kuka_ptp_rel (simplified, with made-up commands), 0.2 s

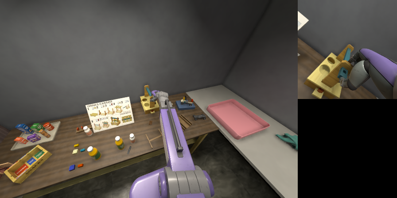R joints 16 88 44 21 -37 -27, 720 -126 237, 29 0 -96, 96 0 29, 27, tips 15 18 122, 15 82 123, 7 37 87, -9 31 79, -18 32 70. Torso joints 691. Base. Camera 35 145 897, 70 -23 -67, -31 -95 0

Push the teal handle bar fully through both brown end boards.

GRIP(23.2)
SET_index({index_x -0.1, index_y -3.2, index_z 0.1})
